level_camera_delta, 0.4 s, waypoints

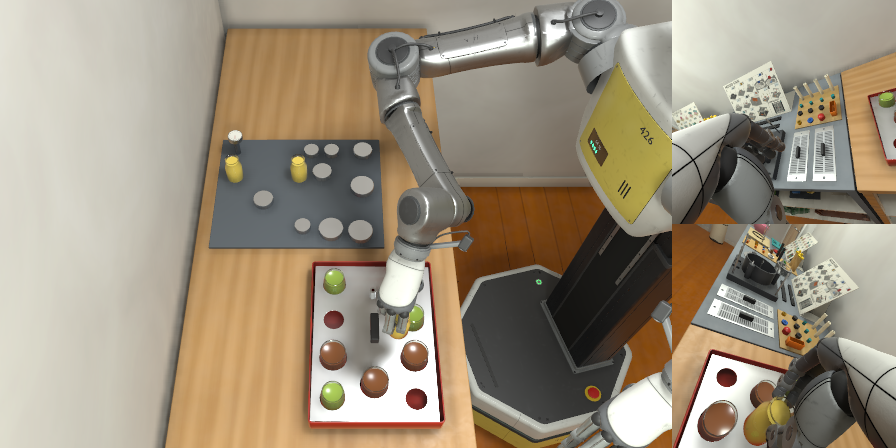R 121 1084 507, 1 100 0, -42 1 -91, 26, tips 15 28 134, 26 70 136, 7 70 135, -11 46 60. L 377 906 244, 0 100 0, 85 0 52, 104, tips 9 10 133, 25 -112 135, 6 -113 135, -11 -113 131. Base. Camera 1268, 0 83 55, 100 0 0

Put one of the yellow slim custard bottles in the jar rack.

R532522408499492500485t500521494i498488497m500489496r500500500 L500500500500500500500 B500500500
